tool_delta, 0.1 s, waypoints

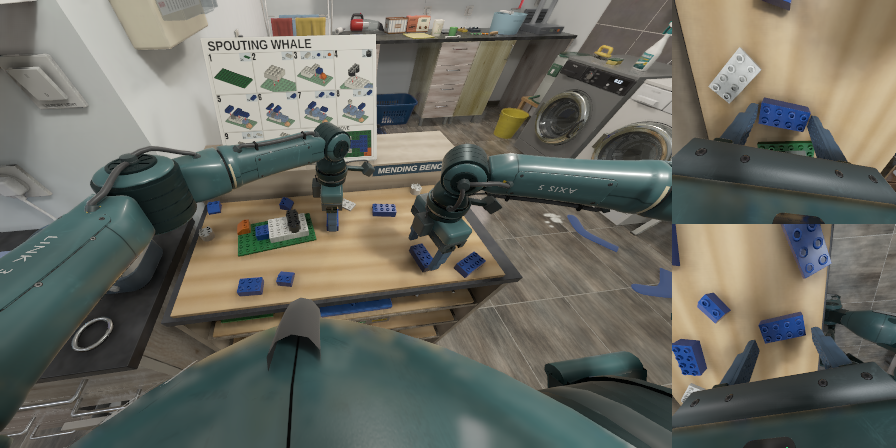R 195 408 290, 0 100 0, 29 0 -96, 74. L -9 428 414, 0 100 0, 1 0 -100, 70. Base. Head -7 48. Camera 465, 0 74 67, 100 0 0

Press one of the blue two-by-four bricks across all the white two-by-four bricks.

R500500500500500500500 L500500504500500499500 B500500500 E504497
